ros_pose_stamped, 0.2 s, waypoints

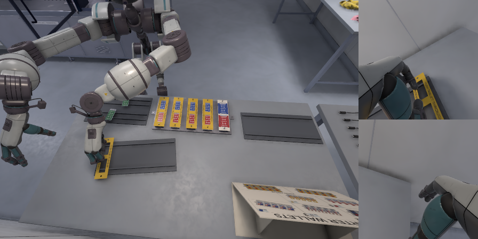R 948 -357 160, 0 0 -100, 86 -51 0, 119, tips 21 -14 152, 30 130 154, 6 130 154. L 951 -137 52, 7 0 -100, -100 1 -7, 13, tips 24 -34 133, 26 -82 136, 8 -54 93. Base. Camera 1284 214 761, -57 2 -82, 8 100 -3
right_pose: {position: {x: 0.9482, y: -0.3566, z: 0.1595}, orientation: {x: -0.868, y: -0.497, z: 0.002, w: 0.001}}
right_gripper: {position: 0.1190}
right_thumb: {thumb_x: 0.0213, thumb_y: -0.0137, thumb_z: 0.1519}
right_index: {index_x: 0.0299, index_y: 0.1296, index_z: 0.1536}
right_middle: {middle_x: 0.0057, middle_y: 0.1303, middle_z: 0.1545}
left_pose: {position: {x: 0.9511, y: -0.1370, z: 0.0523}, orientation: {x: -0.701, y: 0.712, z: -0.026, w: 0.024}}
left_gripper: {position: 0.0130}
left_thumb: {thumb_x: 0.0239, thumb_y: -0.0344, thumb_z: 0.1331}
left_index: {index_x: 0.0260, index_y: -0.0818, index_z: 0.1356}
left_middle: {middle_x: 0.0083, middle_y: -0.0539, middle_z: 0.0928}
base: {forward: 0.0000, left: 0.0000, turn_left: 0.000}

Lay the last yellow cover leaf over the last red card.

right_pose: {position: {x: 0.9481, y: -0.3563, z: 0.1596}, orientation: {x: -0.868, y: -0.497, z: 0.002, w: 0.001}}
right_thumb: {thumb_x: 0.0212, thumb_y: -0.0135, thumb_z: 0.1519}
right_index: {index_x: 0.0300, index_y: 0.1295, index_z: 0.1536}
right_middle: {middle_x: 0.0057, middle_y: 0.1302, middle_z: 0.1545}
left_pose: {position: {x: 0.9513, y: -0.1370, z: 0.0292}, orientation: {x: -0.702, y: 0.712, z: -0.027, w: 0.023}}
left_thumb: {thumb_x: 0.0240, thumb_y: -0.0338, thumb_z: 0.1331}
left_index: {index_x: 0.0259, index_y: -0.0824, index_z: 0.1356}
left_middle: {middle_x: 0.0080, middle_y: -0.0540, middle_z: 0.0923}
base: {forward: 0.0000, left: 0.0002, turn_left: 0.000}
